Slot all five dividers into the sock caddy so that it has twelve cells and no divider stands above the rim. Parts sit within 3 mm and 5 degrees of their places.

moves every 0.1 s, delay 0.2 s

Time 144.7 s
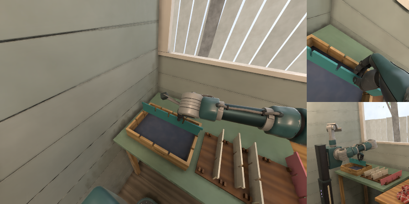C543 R535609337487599505551502586001t514539624i523555625m505555624r490543556l478542551e597546267

R497503499503500498500
R497504499504500498500
R497503500504500498500
R497503500
R497504500501500499500
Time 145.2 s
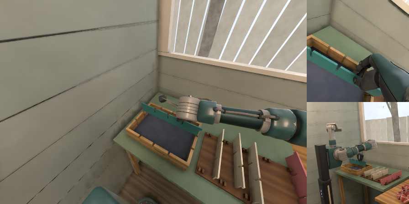C543 R534611337490599510551496586001t514539624i523555625m505555624r490543556l478542551e596547268

R498505500
R498505500
R498504500
R498504499
R498504499
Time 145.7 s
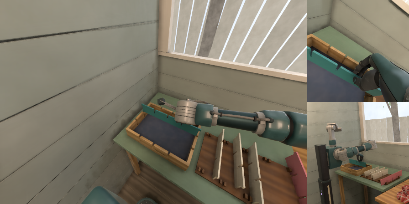C543 R534613337491599511551495586001t514539624i523555625m505555624r490543556l478542551e595549269

hold
hold
hold
R499500499
R499502499
R500503500500500501500
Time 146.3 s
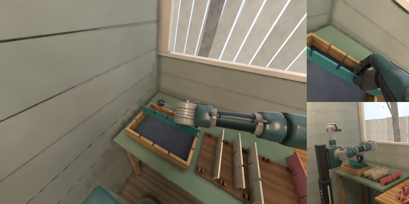C543 R534614337491599511551495586001t514539624i523555625m505555624r490543556l478542551e595550269

R500504500501500502500
R500504499
R500504498501500501500e502500498
R500504499501500501500
R501504498
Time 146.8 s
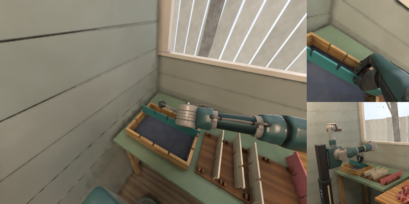C543 R534617337489599512551495586001t514539624i523555625m505555624r490543556l478542551e596551268

R501504498
R500505499
R499506500499500499500
R499506500
R499505500499500499500
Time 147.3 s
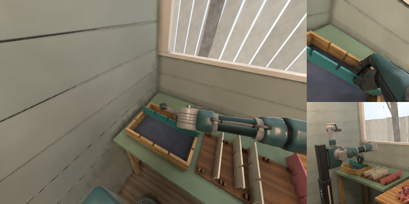C543 R535619337489599512551495586001t515539624i523555625m505555624r490543556l478542551e597552268

R499505499499500499500
R499505499
R499505499500500498500
R499505499
R499506499
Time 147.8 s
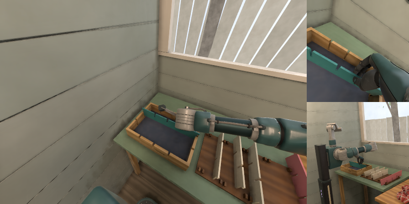C543 R535622337491599511551495586001t515539624i523555625m505555624r490543556l478542551e596554269

R499506499
R499506499
R499506499
R499506500
R499505500
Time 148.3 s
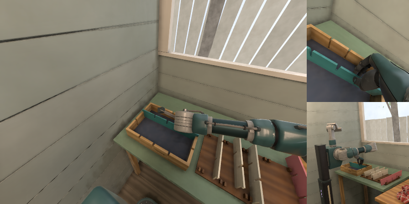C543 R535625337491599511551495586001t515539624i523555625m505555624r490543556l478542551e596556270

R499505499
R499506499
R499506499
R499505499
R499503499
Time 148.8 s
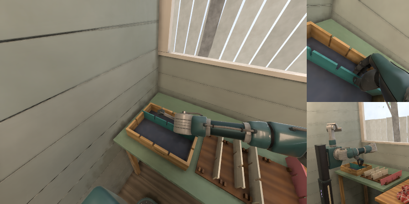C543 R535628337491599511551495586001t515539624i523555625m505555624r490543556l478542551e595558270

hold
Rt500516494i498489496m500493497
hold
Rt500512496i499492497m500495498
Rt500504499i500497499m500498499
Rt500499500i500501500m500501500
Ri499502500
Rt500498500i499502500m500502500
R499500500t500498500i500502500m500502500
Rt500495500i500505500m500506500r500499501l500499501
Rt500495500i500505500r500500503
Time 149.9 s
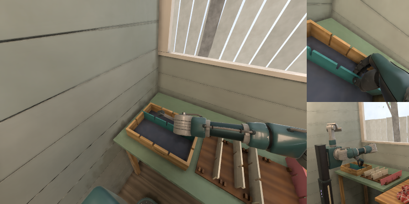C543 R535629337491599511551495586006t515537624i523558626m506557625r490543556l478542551e595558270

Ri500504500r500499504l501498505
Rt501498500r500498507l501499503
R499498500l501499506
R499493500i501500500r500499505e498492501
R499485499r500500502l500499504
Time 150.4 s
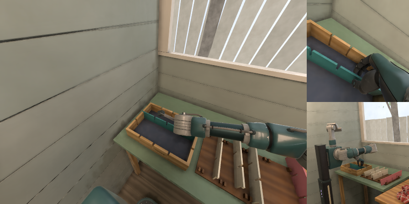C543 R535629337491599511551495586017t515531624i523563626m506563625r490541562l478540555e595558270

R500471499499499500500r500500501
R505462497499497500500t500499501
R517468492499491499500r500500501
R529482487499485499500e530486462
R536492484499481499500e533491454
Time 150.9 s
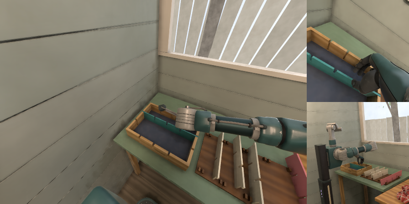C543 R537617336491599510548496588018t515530624i524563626m506563625r490540566l478539560e600550265

R537497483499480499500e530495452
R537500483499481498500
R536500484499481498500
R536500484499481499500
R536499484499480499500
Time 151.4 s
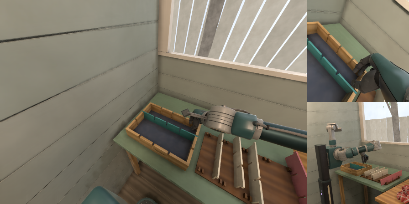C542 R556613328492600505517496599018t515530625i524563626m506563625r490540566l478539560e614547241

R537499484499480498500
R537499484500481498500e508497464
R536500484500481498500e506502469
R537499484500480498500
R537500484500480498500
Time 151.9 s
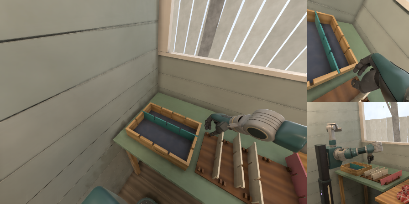C542 R575614320493600502482497598018t515530625i524563626m506563625r490540566l478539560e619547222

R536500484500480498500
R535499484500480498500
R536499484500480498500
R537499483501480498500e501509491
R537500483501480498500e500505495
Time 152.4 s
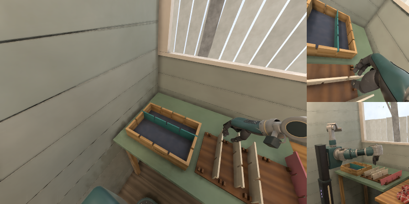C542 R595613311497600500450498586018t515530625i524563626m506563625r490540566l478539560e621554211

R536499484501480498500
R536500484501480498500
R534504485500482498500
R529511487500484498500
R517514492500490499500
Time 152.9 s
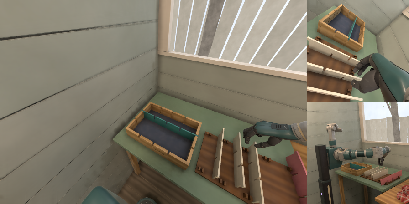C542 R615613303499600502423498564018t515530625i524563626m506563625r490540566l478539560e621556210

R506514496
R500509498500499499500
hold
hold
R499499500
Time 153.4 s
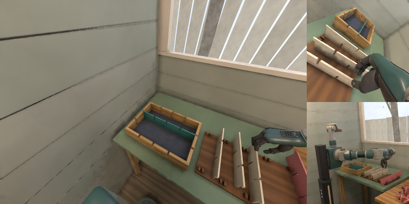C542 R622619300500600502416499554018t515530625i524563626m506563625r490540566l478539560e621559212

R499500500
R499505500
R499510500
R499514500
R499515500
R498514500
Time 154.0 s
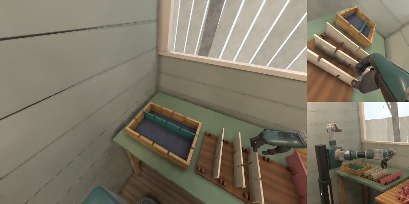C542 R622622300501600502416500554018t515530625i524563626m506563625r490540566l478539560e621560213

R498511500
R498506500
hold
hold
Rt500507500i500494500m500496501
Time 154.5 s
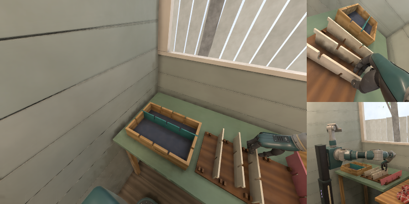C542 R622627300501600502416500554018t515530625i524563626m506563625r490540566l478539560e621562213

hold
R499500499t500507500i500494500m500495500
Rt500506499i500494499m500494499
Rt500506500i500494500m500494500
Rt500501500i499499500m500495500
Rt501509497i498496498m500498498r500500499l501500499
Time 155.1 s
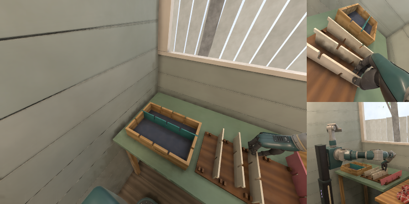C542 R622627300501600502416500554003t515537625i525555626m506556626r490540566l478539560e621562213

Rt502517493i498493496m500495496r500500497l501500497
Rt502523490i498490496m500492495
R498499500t502521491r500500497l501500497
Rt502520492i497489496r500500497l501501497
Rm499491495r500500497
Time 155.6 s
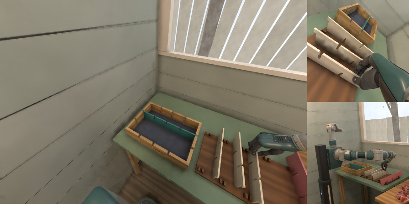C542 R622628300501600502416500554001t515540624i524555626m507556625r490540563l479539557e621562213

Rr500500497l500500498
Rr500501497l500500498
hold
R499495500
R499489500499500501500r500501498l500501499
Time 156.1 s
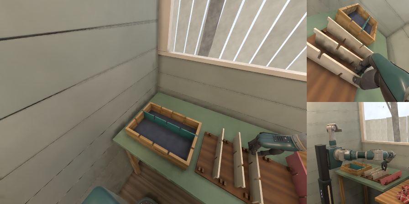C542 R622628300501600502416500554001t515540624i523555626m507556625r490541559l479540553e621562213

R499478500
R499466500498500501500e500488504
R499457500497500502500r499501499l500501499e499482504
R498453501496500502500
R492457504496500502500
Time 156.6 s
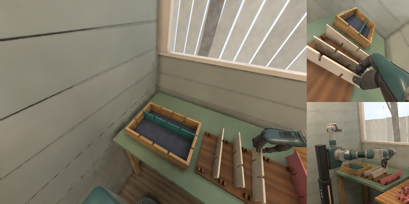C542 R622615300498600499416499554001t515540624i523555626m507555625r490542557l478541552e621558214

R480462511497500502500
R467474518
R456488524e497491518
R451498526499500500500
R450501527
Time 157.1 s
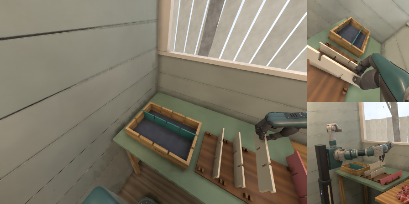C542 R610598307496600495416499554001t515540624i523555626m507555625r490542556l478541551e620551220

R450501527
R450502527e494497527
R449502526e492495529
R449501526500499500500e489494533
R450501527e487497534
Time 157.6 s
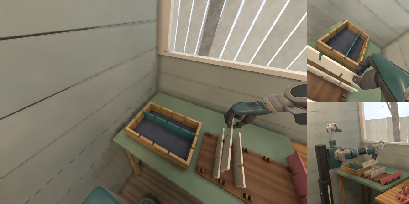C542 R585600321496600494416500554001t515540624i523555626m507555625r490542556l478541551e617549233

R450501527500500501500e485498536
R450501527e483497535
R450501527
R450500527500500500500
R450501527
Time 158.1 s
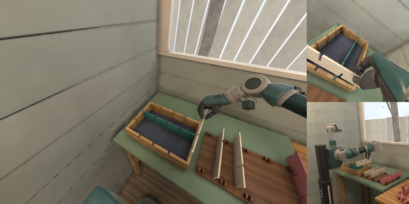C543 R559600335495600493415499553001t515540624i523555626m507555625r490542556l478541551e609547251

R450502527e472498536
R450502526e469498536
R453505524e469502533
R460513521e472510529
R472518514500500500500e479512521
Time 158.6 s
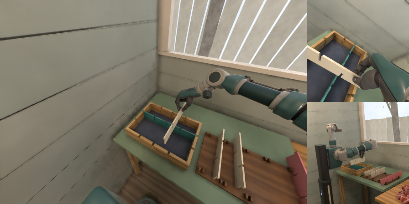C543 R534602349495600492415500553001t515540624i523555626m507555625r490542556l478541551e594546270

R486517507e489510511
R495512501
R499505499
hold
hold
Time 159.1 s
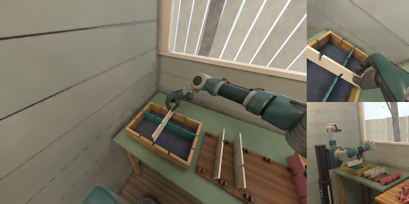C543 R527609353495600492415500553001t515540624i523555626m507555625r490542556l478541551e588550275

Rt501519492m499491496r500501499
R499501499500500501500
R498502499501499502500
R498503498502498503500
R498503498502498503500
R498504498501499503500
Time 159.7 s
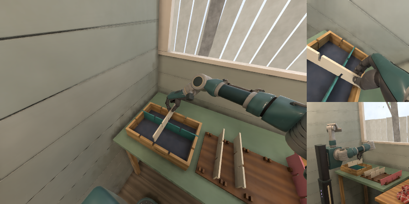C543 R527610353493600493415498552001t515540624i523555626m507555625r490543556l478541551e590552274

R498504499
R498505499
R498504499
R498504499501500499500
R499504499
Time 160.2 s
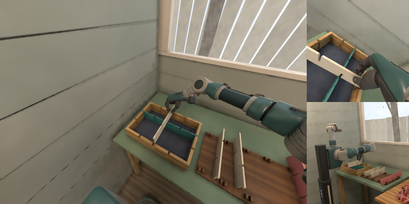C543 R526612353490599495414494551001t515540624i523555626m507555625r490543556l478541551e591555274

R499503499
hold
R499500499
hold
hold
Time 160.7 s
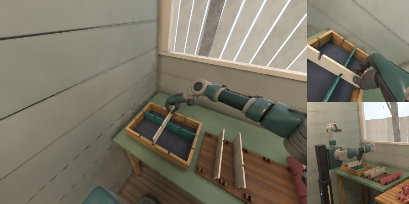C543 R527614353491599495414494551001t515540624i523555626m507555625r490543556l478541551e591555274

hold
R498498499500501500500
R498498499501502500500
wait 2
R499501500499500500500
hold
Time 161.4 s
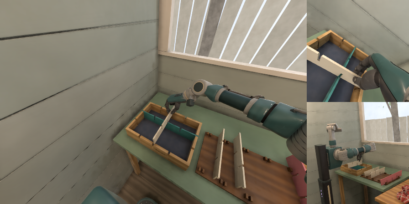C543 R526613353490599496415494552001t515540624i523555626m507555625r490543556l478541551e591554273

hold
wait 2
R498499499500501500500
R498498500501502500500
R498498500
hold
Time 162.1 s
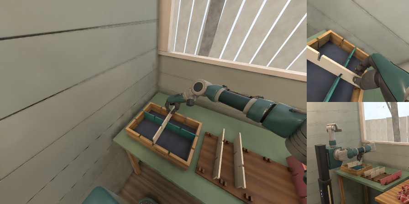C543 R526614352490599496415494553001t515540624i523555626m507555625r490543556l478541551e591554273

R499501499499499500500
hold
hold
hold
R499500500
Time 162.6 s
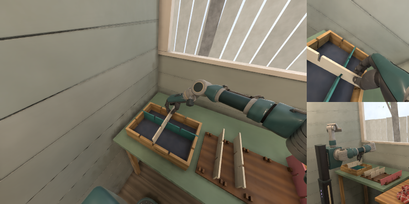C543 R526614352490599496415494553001t515540624i523555626m507555625r490543556l478541551e591555273

R499502500499500500500
R499504500
R499505500499500501500
R499505501499500501500
R499505501498500501500
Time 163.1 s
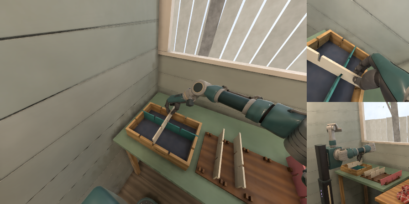C543 R526615353489599495415494553001t515540624i523555626m507555625r490543556l478541551e591556274

R499504501498500501500
R500504501e497501502
R500505501e498501501
R500505501
R499506500501500499500
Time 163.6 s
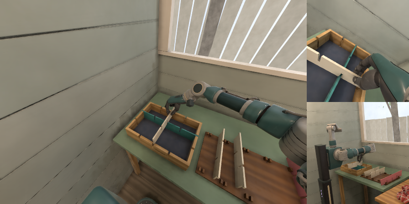C543 R527617354488599493416494553001t515540624i523555626m507555625r490543556l478541551e590557275

R498506499
R498506498501500499500
R499506499502500499500
R499506499
R498505499501500499500
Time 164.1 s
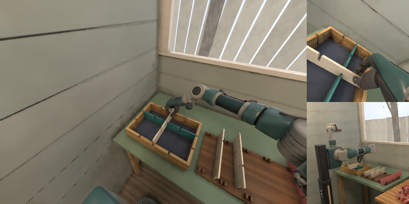C543 R527621353489599495415494553001t515540624i523555626m507555625r490543556l478541551e590559275

R498505499
R498505499
R499506499
R499506499
R499505500
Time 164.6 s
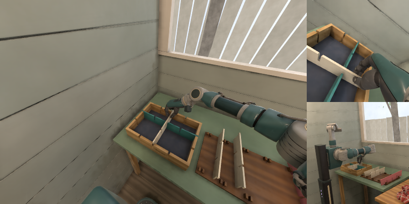C543 R527624353490599495415494553001t515540624i523555626m507555625r490543556l478541551e590560274

R499505500501500500500
R498506499
R499506499
R499506500
R498504500
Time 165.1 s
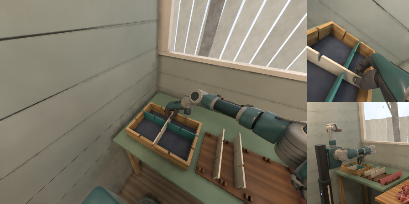C543 R527627353490599496415494553001t515540624i523555626m507555625r490543556l478541551e590563274

R498502499
R499501499
hold
hold
Rt501512496i499493498m499494498
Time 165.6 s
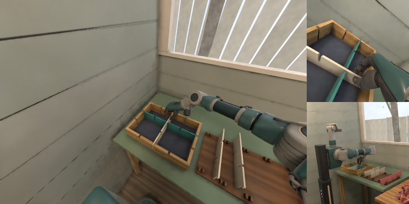C543 R527628353490599496415493553002t515539624i523555626m507556625r490543556l478541551e590563275

Rt500503499i500498499m500499499
Rt500499500i500501500m500501500
Rt500499500i500502500m500501500
Rt500499500i499502500m500502500
Rt500498500i499502500m500502500
Rt500493500i500506500m500507500r500499502l500499502
Rm500506500r500497503l501497503
Rm500503500r500498506l501498505
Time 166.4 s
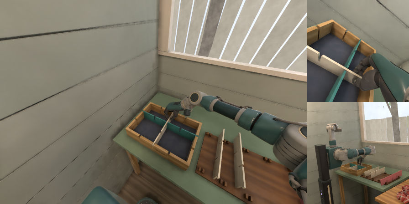C543 R527629353490599496415494553010t515535625i523559626m507560625r490543556l478541551e590563274

Rr500499504
R498498500
R499492500r500500502l500500502
R500482499i501500499r500500502e501488500
R502468498r500500502l500500502e503478497
